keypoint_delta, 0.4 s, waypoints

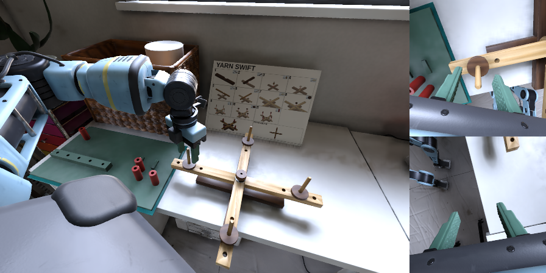R 414 328 88, -34 93 11, 31 0 95, 62. L -51 383 357, 1 100 0, 72 -1 -70, 52. Base. Head 39 41. Camera 509, 0 66 75, 100 0 0

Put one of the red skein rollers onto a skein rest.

R500500500 L460466490499501500499501500 B500500500
